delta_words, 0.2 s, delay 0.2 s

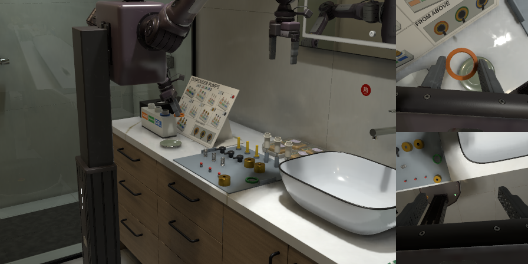R 283 247 1658, 0 100 0, 44 0 -90, 110. L -91 596 2274, 42 91 -4, -11 0 -99, 49. Base. Camera 746, 0 29 96, 100 0 0

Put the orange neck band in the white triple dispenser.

R right 0 L left 52 up 19 away 86 ccw 1 close 1 B500500500
